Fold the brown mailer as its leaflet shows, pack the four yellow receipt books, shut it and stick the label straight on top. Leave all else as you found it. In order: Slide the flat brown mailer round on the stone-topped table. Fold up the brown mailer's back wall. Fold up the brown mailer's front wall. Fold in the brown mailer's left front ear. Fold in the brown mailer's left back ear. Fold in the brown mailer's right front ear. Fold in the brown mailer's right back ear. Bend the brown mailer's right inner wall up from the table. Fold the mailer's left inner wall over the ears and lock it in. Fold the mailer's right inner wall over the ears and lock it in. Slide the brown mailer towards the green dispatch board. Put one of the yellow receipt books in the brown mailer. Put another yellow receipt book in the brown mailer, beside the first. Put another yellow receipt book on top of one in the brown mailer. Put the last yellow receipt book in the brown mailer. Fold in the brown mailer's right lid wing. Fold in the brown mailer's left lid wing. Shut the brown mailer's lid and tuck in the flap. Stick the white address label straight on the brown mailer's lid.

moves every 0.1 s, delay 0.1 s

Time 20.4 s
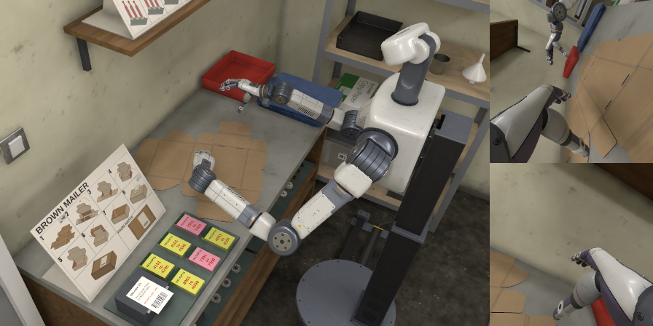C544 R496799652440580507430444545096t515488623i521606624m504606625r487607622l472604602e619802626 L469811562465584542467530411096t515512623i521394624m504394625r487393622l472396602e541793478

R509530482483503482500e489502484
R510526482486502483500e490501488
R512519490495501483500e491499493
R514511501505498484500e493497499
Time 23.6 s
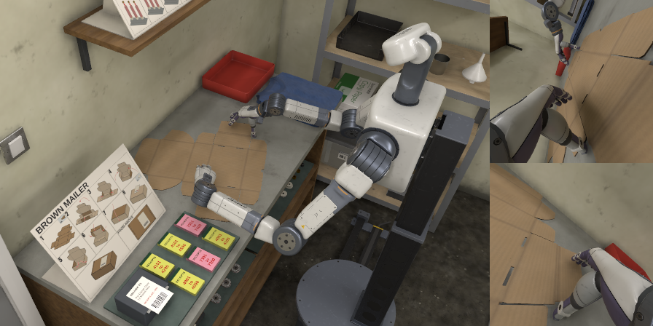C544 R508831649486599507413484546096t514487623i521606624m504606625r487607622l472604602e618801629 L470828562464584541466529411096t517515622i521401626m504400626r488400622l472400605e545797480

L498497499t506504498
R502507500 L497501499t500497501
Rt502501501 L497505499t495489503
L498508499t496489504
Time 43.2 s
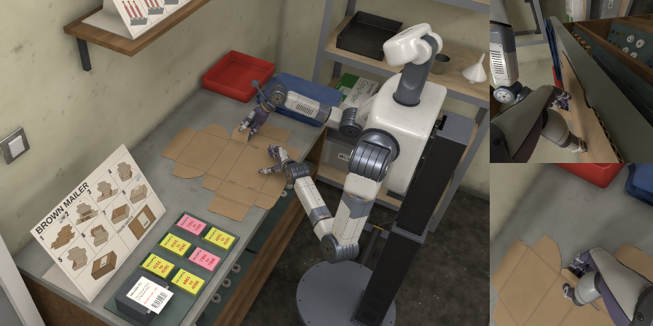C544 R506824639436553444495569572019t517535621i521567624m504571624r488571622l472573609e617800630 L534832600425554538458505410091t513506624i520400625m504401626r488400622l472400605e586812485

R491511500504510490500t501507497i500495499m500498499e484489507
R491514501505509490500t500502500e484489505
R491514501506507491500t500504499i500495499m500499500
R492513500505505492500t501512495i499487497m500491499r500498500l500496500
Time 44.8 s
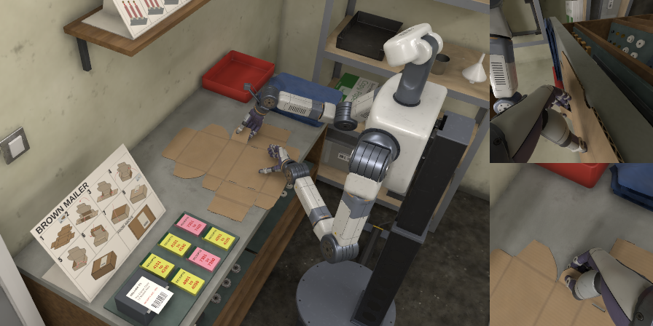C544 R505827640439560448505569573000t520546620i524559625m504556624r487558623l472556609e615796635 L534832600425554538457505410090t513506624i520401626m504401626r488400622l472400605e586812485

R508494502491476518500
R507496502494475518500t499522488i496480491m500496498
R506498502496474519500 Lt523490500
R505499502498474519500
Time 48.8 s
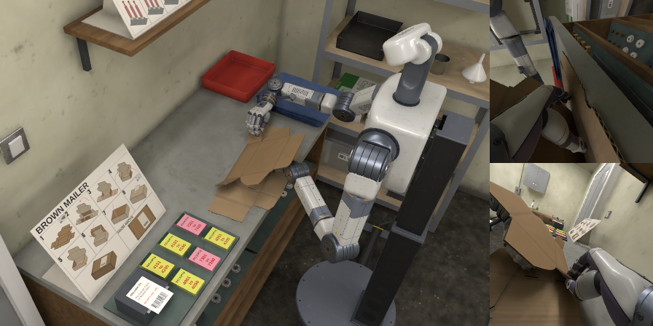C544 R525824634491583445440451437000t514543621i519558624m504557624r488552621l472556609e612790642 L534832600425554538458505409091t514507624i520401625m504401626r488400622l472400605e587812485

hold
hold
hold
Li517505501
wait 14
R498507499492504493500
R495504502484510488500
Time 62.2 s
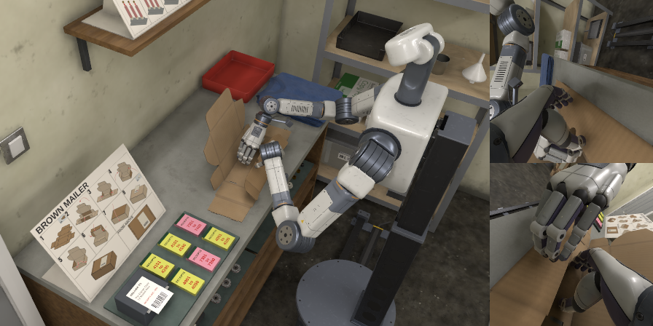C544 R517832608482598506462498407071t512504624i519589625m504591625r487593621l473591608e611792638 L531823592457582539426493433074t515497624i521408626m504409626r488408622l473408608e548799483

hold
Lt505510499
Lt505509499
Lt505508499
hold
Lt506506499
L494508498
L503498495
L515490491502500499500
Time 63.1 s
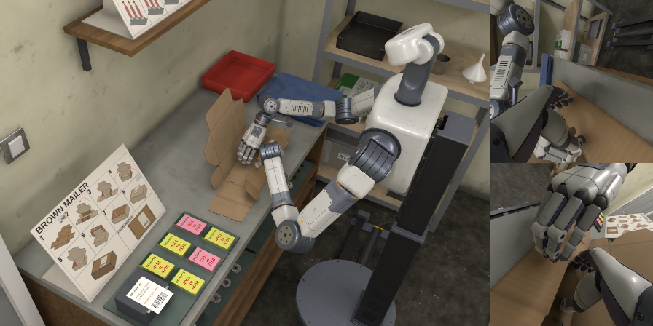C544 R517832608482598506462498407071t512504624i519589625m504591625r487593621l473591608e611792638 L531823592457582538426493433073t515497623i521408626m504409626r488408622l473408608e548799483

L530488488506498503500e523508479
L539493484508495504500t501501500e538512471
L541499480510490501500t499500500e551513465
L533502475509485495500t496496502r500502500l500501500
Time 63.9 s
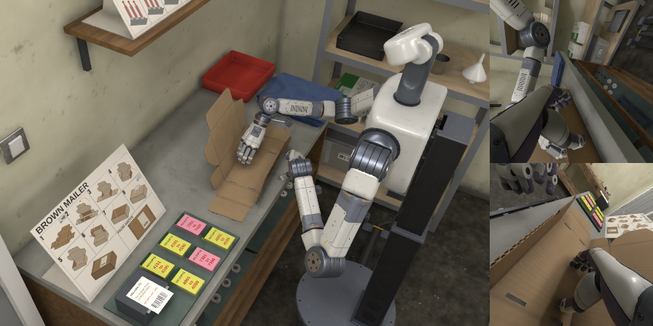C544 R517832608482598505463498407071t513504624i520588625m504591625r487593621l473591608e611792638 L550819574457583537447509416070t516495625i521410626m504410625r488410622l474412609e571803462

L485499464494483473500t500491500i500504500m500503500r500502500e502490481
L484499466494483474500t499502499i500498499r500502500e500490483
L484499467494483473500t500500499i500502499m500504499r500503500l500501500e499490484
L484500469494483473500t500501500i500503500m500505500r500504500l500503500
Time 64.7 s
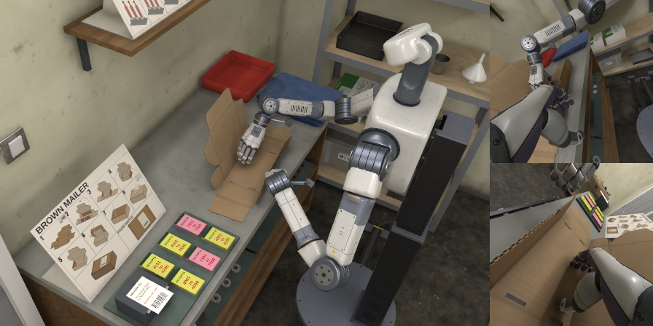C544 R517832608482598505463498407071t513504624i520588625m504591625r487593621l473591608e611792638 L543817546516598514507514401052t515485624i521418625m504417625r488418622l473416609e573795446

L491505489503476479500t500492500i500506500m500505500
L493506491505475481500t500499500i500501500m499500500r500503500l500503500e532505498
L494508492506474481500t500492499i500504500m500503500e538506501
L495509493507474483500t500503500i500501500m500502500r500502500l500501500e541506503
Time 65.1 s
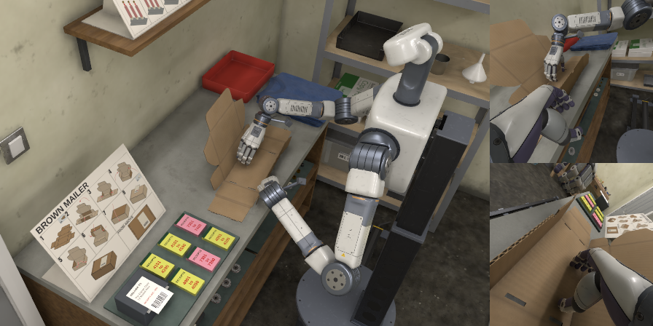C544 R517832608482598505463498407071t513504624i520588625m504591625r487593621l473591608e611792638 L541818541536589527542511410046t515481624i521421625m504420625r488421622l473419609e584796445

L495510494508475484500l500501500e543504505
L496510494509474484500t500504501i500501500r500502500l500502500
L496510495510473485500t500501500m500501500r500501500
L497511496510473486500t500498500r500501500
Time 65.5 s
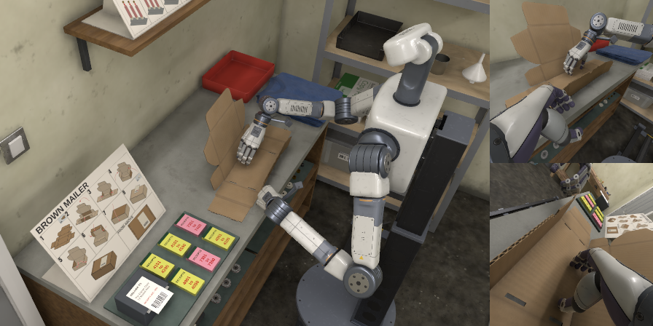C544 R517832608482598505463498407071t513504624i520588625m504591625r487593621l473591608e611792638 L541821540541578547569507428045t515483624i521423625m504423625r488422622l473420609e597797446

L498511498510473487500t500493499i500503500m500502500
L498510498508476489500t500499500i500501500m500501500
L498507500505486494500t500502500
Li500499500
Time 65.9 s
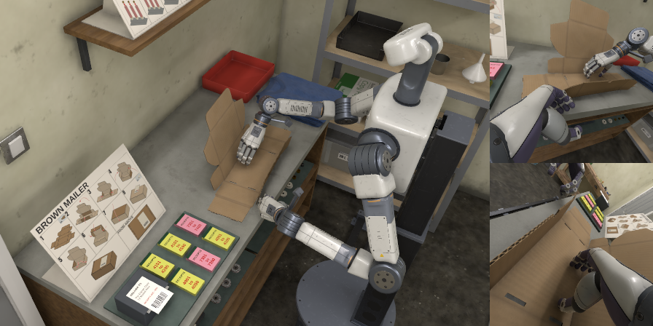C544 R517832608482598505463498407071t513504624i520588625m504591625r487593621l473591608e611792638 L540824539533563570591500457039t515479624i521425625m504424625r488423622l473421609e616798452

Lt500502500
hold
L497501501
hold
L490503504
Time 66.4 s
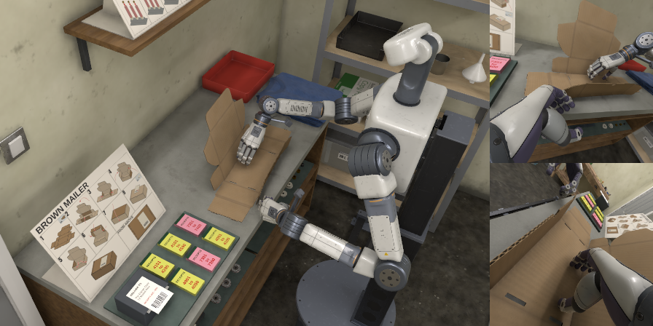C544 R517832608482598505463498407071t513504624i520589625m504591625r487593621l473591608e611792638 L541824539531562572592500461043t515482624i521424625m504424625r488423622l473421609e618797454

L474506512e478515513
L459507519
L453502521
L458498522
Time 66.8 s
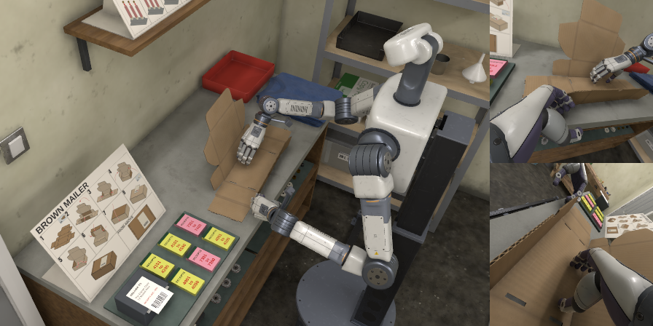C544 R517832608482598505463498407071t513504624i520589625m504591625r487593621l473591608e611792638 L529825545531562572592500461043t515482624i521424625m504425625r488423622l473421609e606804459

L470497528
L483499536t500499500i501500500r500501500l500501500
L495501541m500501500
L503502539i500501500m500501500r500504500l500504500
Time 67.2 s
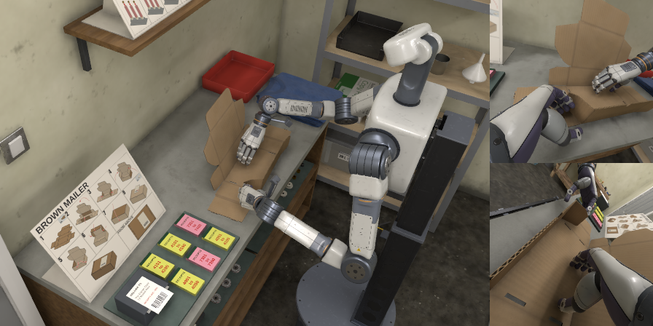C544 R517832608482598505463498407071t513503624i520588625m504591625r487593621l473591608e611792638 L522824555531562572592499461042t515482624i521425625m504424625r488423622l473422609e598808466

L504504532t501490499i500505500m500503500e498505515
L502504525t501481496i500510498m500505499r500505500l500505500e495502506
L501504518t502470491i500516496m500509498e497501503
L501503513t502476493m500507498r500504500l500504500e499501504
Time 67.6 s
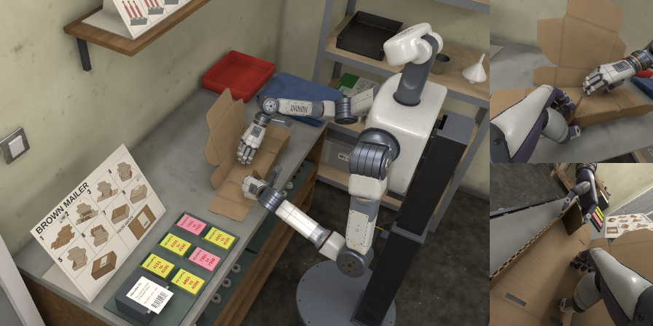C544 R517832608482598505463498407071t513504624i520588625m504591625r487593621l473591608e611792638 L525825567531562572592499461021t515469622i521434624m504430624r488429622l473427609e596810473

L500502510e499501501
L500502510t505482493i499510497m500502499e498500498
L498502508t505479492i499511497m500504499r500502500l500502500e499500499
L499502508t506477491i500513496m500506499r500505500l500505500e501501502
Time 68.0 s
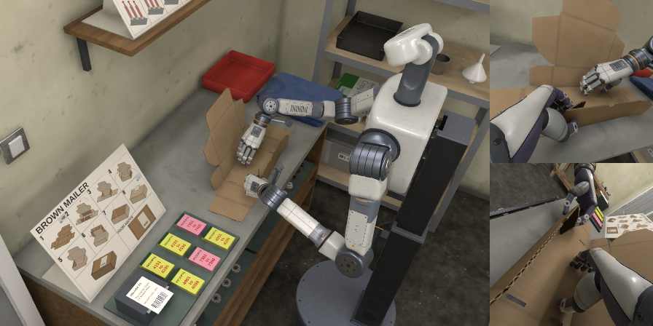C544 R517832608482598505463498407072t513503624i520588625m504591625r487593621l473591608e611792638 L526825568531562572592499461013t514465621i520437623m504436623r488432622l473430609e596810472

L499502508t506476490i500514496m500506499r500506500l500505500e502501503
L498502507t506476490i500514496m500505500r500506500l500506500e501501503
Lt505482493m500504500r500505500l500505500e501501502
L497501500t503489496i500508498m500501500r500501500l500502500
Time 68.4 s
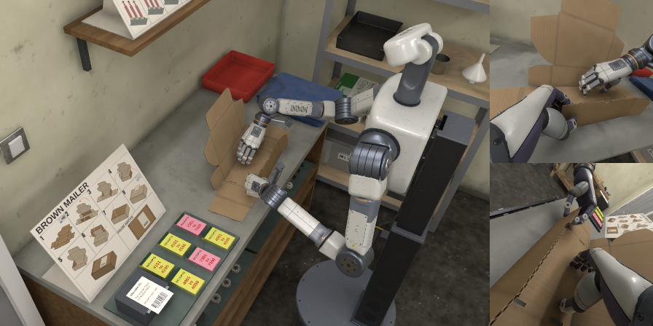C544 R517832608482598505463498407072t513503624i520588625m504591625r487593621l473591608e611792638 L527825569531562572592499461002t514459620i520441623m504442622r488438622l472436609e596810473

R501521504 L493501486t500498499i500501499m500498500r500498500l500497500
L490501471500500500500t500500499i500501499r500497500
L488501457t499502499i500498499m500497500r500496500l500495500
L488501455t499499500i500500499m500499500r500499500l500499500
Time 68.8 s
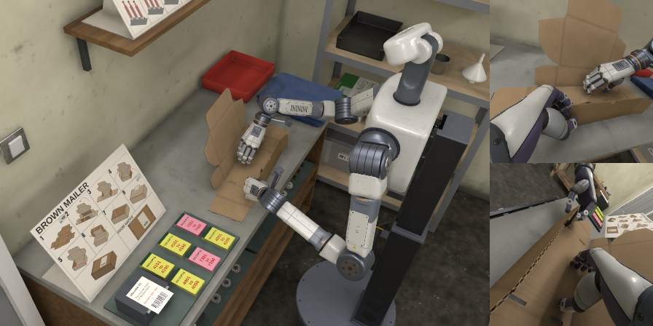C544 R517832608482598506463499407071t513504624i520589625m504591625r487593621l473591608e611792638 L524825559530562572592500462005t515460620i520441623m504440622r488436622l472434609e596807464

L484500460t499508502i500493501m500494501r500492500l500493500
L475499470499500499500t500517503i500488502m500487502r500489500l500489500
L459499486498500500500t500518503i500487502m500487502r500489500
L445499499t500513503i500491502m500491502
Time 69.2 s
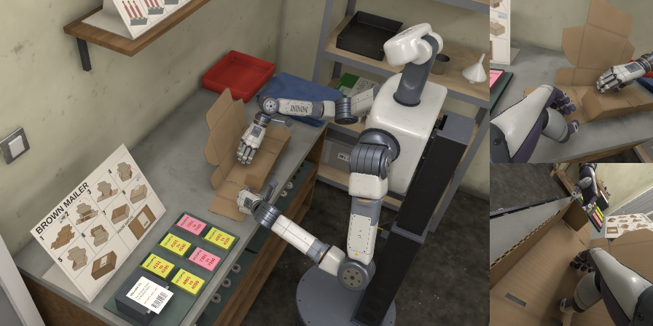C544 R517832608482598505463498407071t513504624i520588625m504591625r487593621l473591608e611792638 L518824547530562572592500462025t515471622i520431624m504431624r488427622l472425610e593803456

L437500508498500500500t500507501m500496501
L438500512498500500500t501504501
L439501514m500499500
L440502516
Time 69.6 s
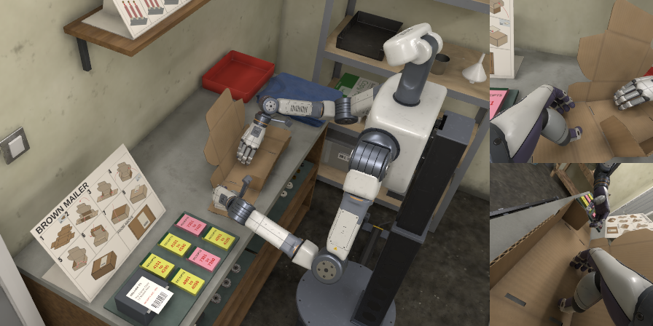C544 R517832608482598505463498407071t513503624i520588625m504591625r487593621l473591608e611792638 L496823550530564571592499461042t515481624i521425626m504425625r488423622l472422610e574804461

L441502518
L443506522
L447513527i500499500
L457517526
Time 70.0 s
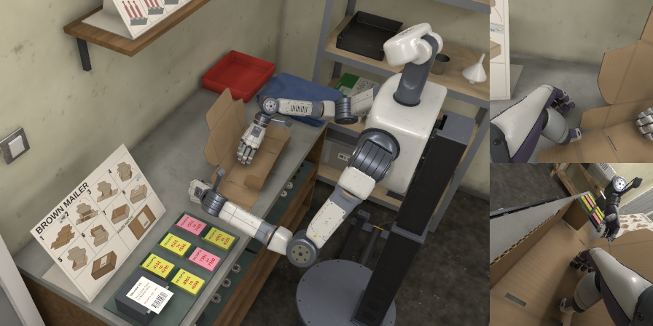C544 R517832608482598505463498407071t513503624i520588625m504591625r487593621l473591608e611792638 L474824558531564571592499461042t515482625i521425626m504424625r488423622l472422610e555801473

L474514517
L490508507
hold
hold
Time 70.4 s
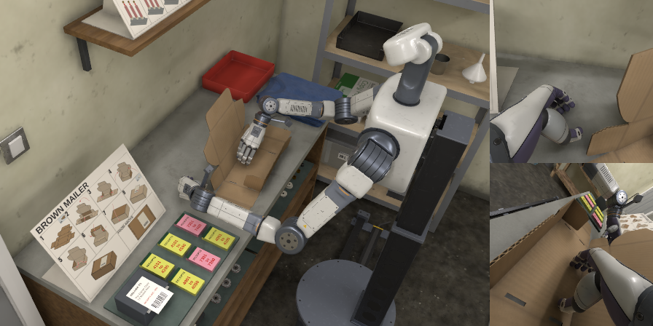C544 R517832608482598505463498407071t513504624i520588625m504591625r487593621l473591608e611792638 L466827564530564571592499461043t515482625i521424626m504424625r488423622l472422610e547799483

L497503501
hold
L496504501
L496505501
hold
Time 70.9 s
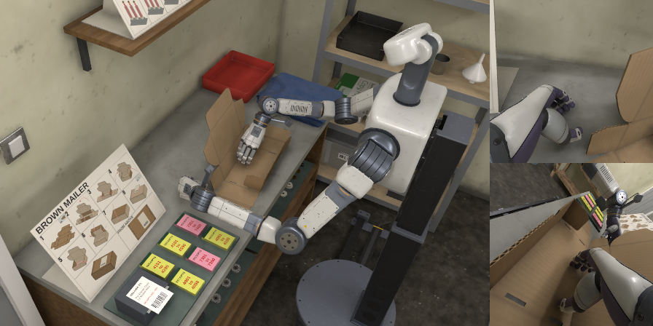C544 R517832608482598505463498407071t513504624i520588625m504591625r487593621l473591608e611792638 L466827564530564571592499461043t515482625i521424626m504424625r488423622l472422610e547799483

L497504501
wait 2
L511499512
L525495519t500501500i500499500m500499500r500499500l499498499
L536493512501500499500l500498500e529514491
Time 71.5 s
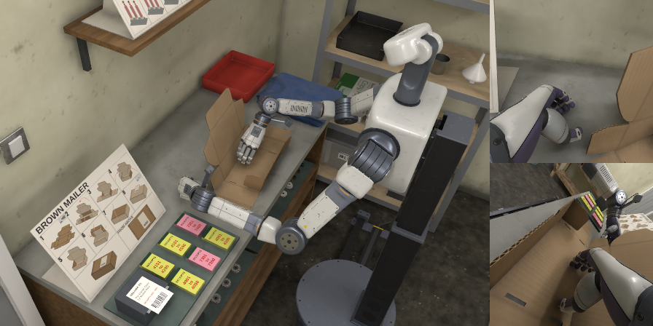C544 R517832608482598505463498407072t513503624i520588625m504591625r487593621l473591608e611792638 L469827566530564571592500461043t515482625i521424626m504424625r488423622l473422609e550800483

L537494499503500499500t500503500i500498500m500497500r500498500l500497500
L537497500507500497500t500504500
L533500511511500495500t500503500i501500500m500499500l500501500
L527502525512500495500l500501500
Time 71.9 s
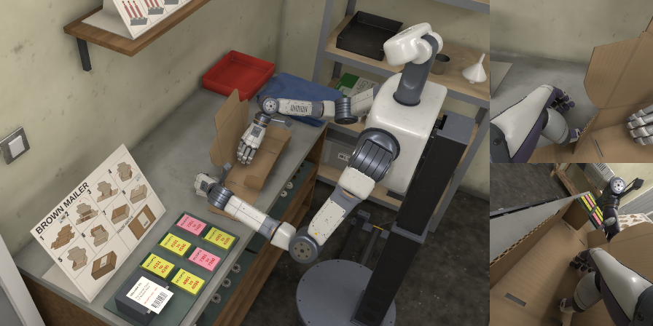C544 R517832608482598505463498407072t513503624i520588625m504591625r487593621l473591608e611792638 L485824567531560574592500462046t514483624i521422626m504422625r488422622l472419609e562806478

L519504531510500496500t501499500i500503500m500504500r500503500l500504500
L513505528506500497500t501494499m500501500l500503500
L509505519t502486498i499507499m500503500r500505500l500505500
L506505513t503475495i500512498m500505499r500504500
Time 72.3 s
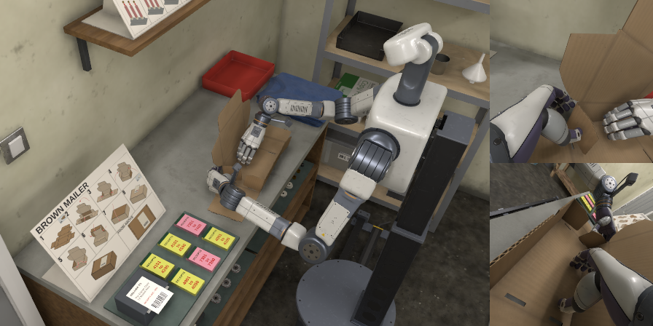C544 R517832608482598505463498407071t513503624i520588625m504591625r487593621l473591608e611792638 L493824576533549581592500462041t514480624i521425626m504424625r488424622l473423609e568808483

L504504513t503475493i500514497m500508498r500505500l500505500
L503504512t502485496m500505499
L502503511t501491497i500514496m500507499r500507500l500506500
L500503508t500494499i500512497m500506500r500506500l500506500
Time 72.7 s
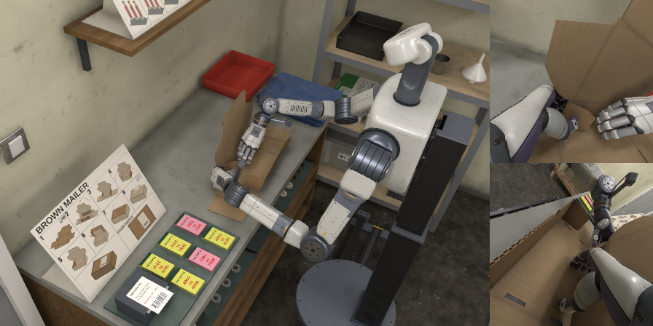C544 R517832608482598505463498407072t513503624i520588625m504591625r487593621l473591608e611792638 L496824580533549581593500462011t516458619i521435624m504431624r488429622l473428609e569809485

L499503508t500494498i499512497m500506499r500506500l500505500
L499503507t501492498i499511497m500505499r500504500l500504500
L499503508t501490496i500512496m500504499r500504500l500504500
L499503508t502488495i500513496m500504499
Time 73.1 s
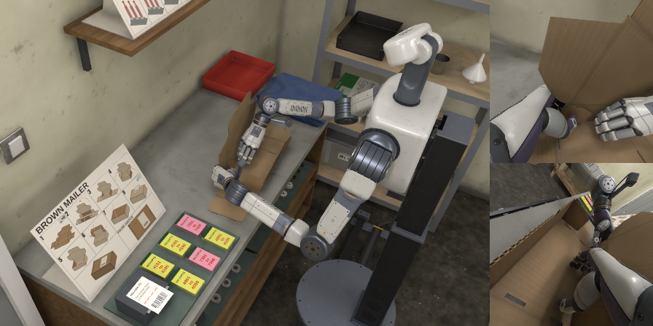C544 R517832608482598505463498407072t513503624i520588625m504591625r487593621l474591608e611792638 L496824581533549581593500463003t515456619i520439623m504438623r488437622l473434609e569809486

L499503508t502490497i500510498r500502500l500502500
L498503506t501495499i500507499m500502500r500502500
L496504500t501498500i500505499m500501500r500501500
L488504485499501500500t500499500i500502499
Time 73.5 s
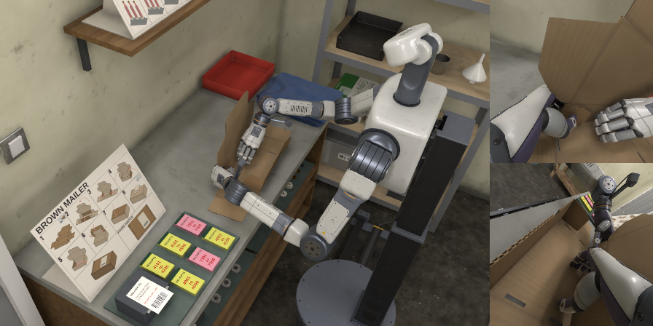C544 R517832608482598505463498407072t513503624i520588625m504591625r487593621l473591608e611792638 L496824582533549581593500463003t515456620i521439624m504438623r488438622l473437609e568809486

L482503468497501500500t500499499i500501499m500500499r500499500
L483498454495502502500t499501499i500498500m500498500r500497500l500497500
L493492452493504505500t500503499i500496500m500495500r500495500l500495500
L508488464491510512500t500510502i500494500m500494501r500491500l500491500
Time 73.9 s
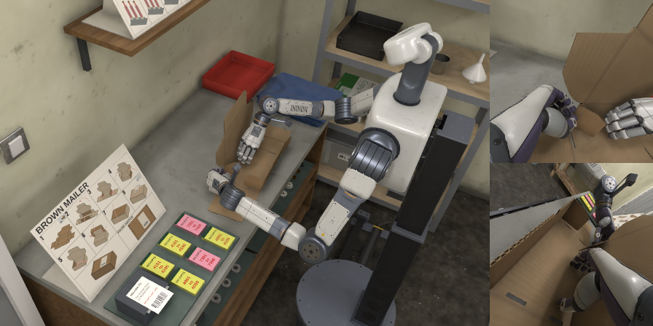C544 R517832608482598505463498407071t513504624i520589625m504591625r487593621l473591608e611792638 L491823569533553578592500461005t515457620i521438624m504437623r488437622l473435609e566806476

L519486479489516517500t500513503i500495500m500495501
L522487489489521520500t500513503i500496501m500496501
L519488493490522521500t500510502i500497501m500498501
L516490494490522521500t500506502m500498501
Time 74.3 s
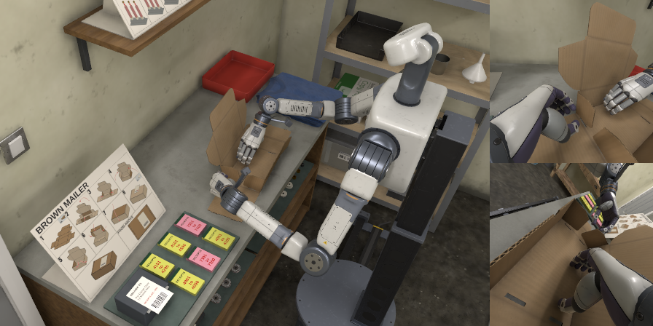C544 R517832608482598505463498407071t513503624i520588625m504591625r487593621l473591608e611792638 L497819560534568565582513444023t515470623i521432624m504432624r488429622l473428609e565803466

L513490496490521522500
L509491498490520523500t500502501
L505492500490519523500t500501500
L503493504490518524500i500499500
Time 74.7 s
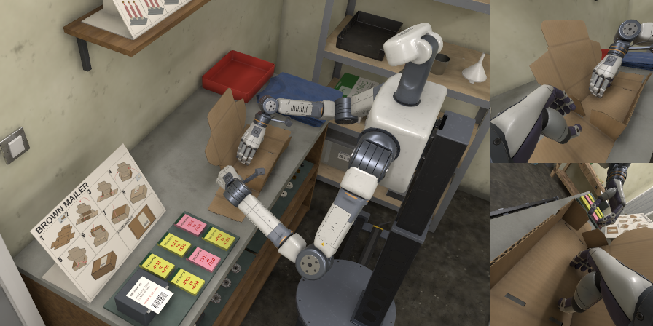C544 R517832608482598505463498407071t513503624i520588625m504591625r487593621l473591608e611792638 L504814556523587544553527419031t515476625i521431625m504430625r488429622l473428609e559797459

L502494506490517525500e489494498
L503496509491516525500
L503497510491515526500
L503498511491515526500
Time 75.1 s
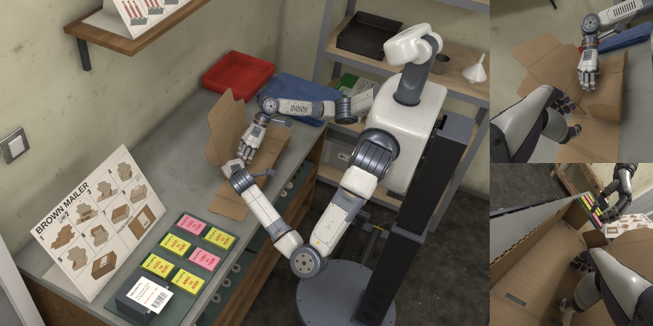C544 R517832608482598505463498407071t513503624i520588625m504591625r487593621l473591608e611792638 L506812558500595530523530407032t515477624i521430625m504430625r488429622l473428609e555795458

L504498512492515527500
L505499513492515527500
L506501513492514527500
L506502513493513527500r500501499
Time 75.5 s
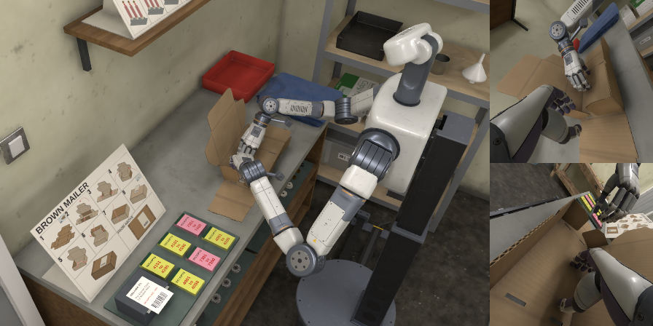C544 R517832608482598505463498407071t513503624i520588625m504591625r487593621l473591608e611792638 L508810562469592524493523403032t515477624i521430625m504430625r488429622l473428609e553793458

L505502513493513526500
L502502509496509517500
hold
hold
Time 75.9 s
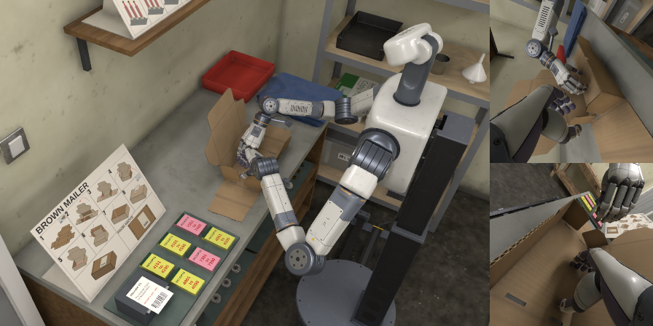C544 R517832608482598505463498407071t513503624i520588625m504591625r487593621l473591608e611792638 L510810565446581524474511404032t515477624i521430625m504430625r488430621l473428609e553793458

L497503501
hold
L494506504496501504500
L490511509491505512500
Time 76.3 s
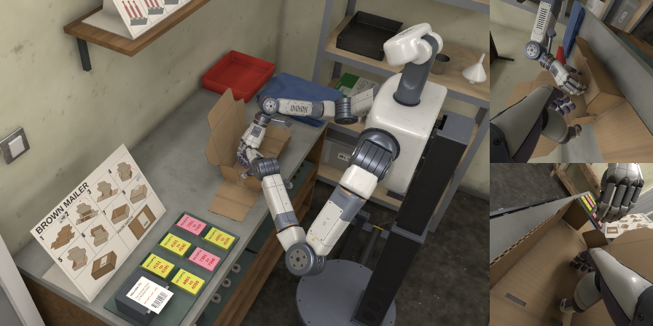C544 R517832608482598505463498407072t513503624i520588625m504591625r487593621l473591608e611792638 L509810565445580523473510404032t515477624i521430625m504430625r488430621l473428609e553794458

L487517514486508519500
L486522515485509522500
L487527513488507520500t500497500r500501500l500501500
L489532509493505517500t501492499i500503500m500502500
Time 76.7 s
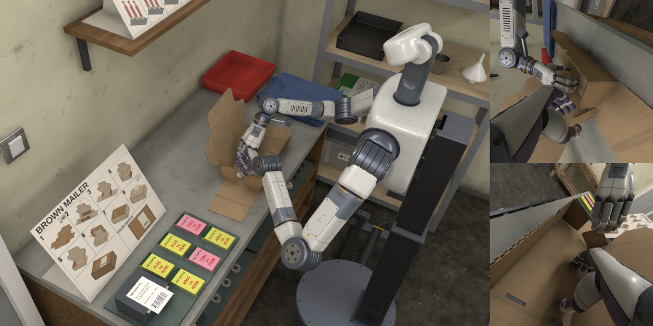C544 R517832608482598505463498407071t513503624i520588625m504591625r487593621l473591608e611792638 L505817570427566518464485408031t515476624i521430625m504430625r488430621l473428609e551795464

L492533505498503513500t500496499i500501500m500501500r500503500l500503500
L494529503500501507500t501487497i500507499m500504499
L494522502501500503500t500500501i500504500m500504500r500504500l500504500e512507502
L493516503
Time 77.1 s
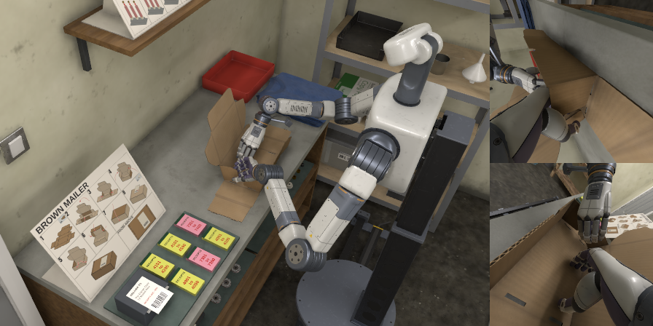C544 R517832608482598505463498407072t513503624i520588625m504591625r487593621l473591608e611792638 L503826571420557518464479409018t516467623i521434625m504433625r488433621l473430609e555798464

L491512503t500498500i500502500m500501500r500504500l500505500
L488510504t502482494i500508498m500503499
L488509503t503472488i499513495m500506497
Lt502481491i499509496m500505498
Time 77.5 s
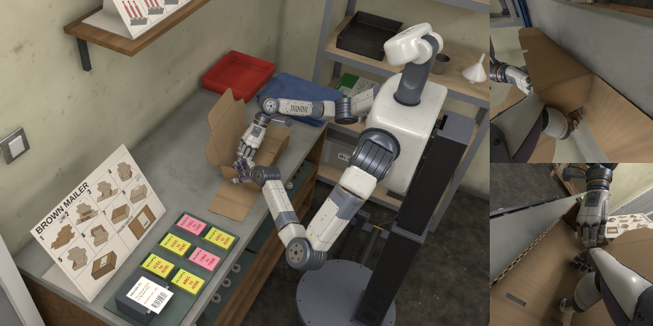C544 R517832608482598505463498407071t513504624i520588625m504591625r487593621l473591608e611792638 L500828573420557518464480409002t517456620i521441623m504437624r488437621l473436609e554798467

Lt500492497i500507498m500504499r500503500l499503500
L496506500t499501501i500506499m500500501
Lr500503500l500502500
Lt499500501i500504499m500500501r500503500l500502500
